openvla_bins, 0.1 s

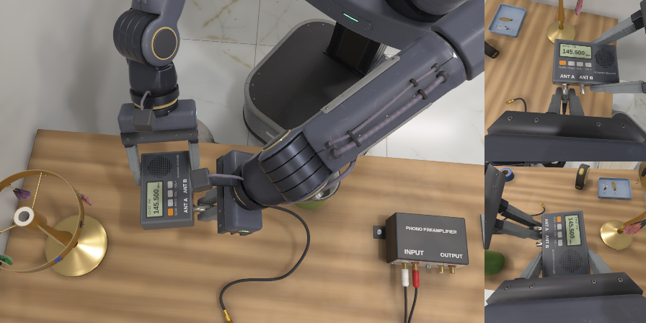R -121 21 733, 3 84 54, -100 7 -5, 80. L -57 75 719, -54 32 78, -4 -93 35, 13. Camera 815, 1 -35 -94

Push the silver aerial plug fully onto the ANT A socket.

128 128 128 128 128 128 162 128 128 128 128 125 122 1
